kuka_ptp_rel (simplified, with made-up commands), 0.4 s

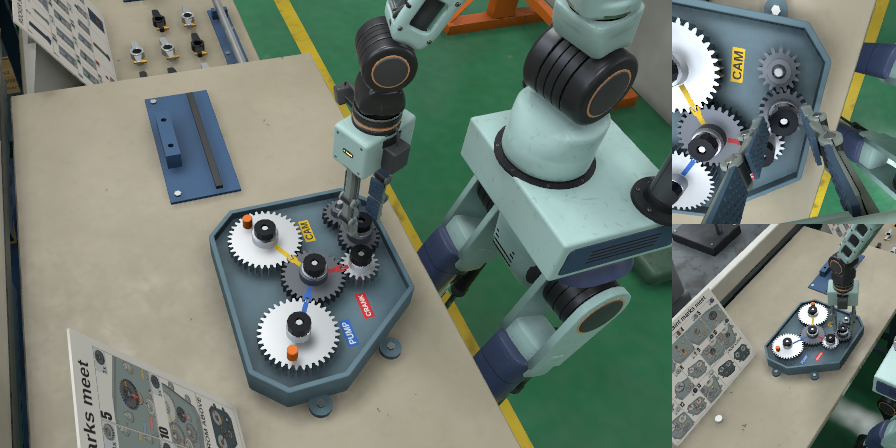R joints -12 9 -20 145 6 26 -127, 299 -32 101, 0 0 -100, -91 -41 1, 40. Torso joints 405. Base. Camera 605 551 828, -27 -60 -75, -94 34 7

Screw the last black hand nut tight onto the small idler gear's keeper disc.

GRIP(18.2)
